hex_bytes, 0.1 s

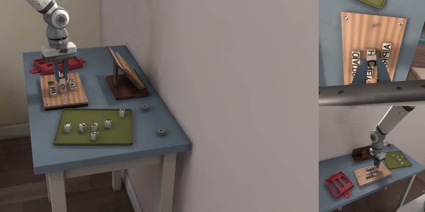R -323 656 1335, 0 100 0, -88 0 -48, 19. Base. Camera 1596, 2 49 87, 100 -5 0

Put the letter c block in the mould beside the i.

74585F82F80C7FC891EB5800800800
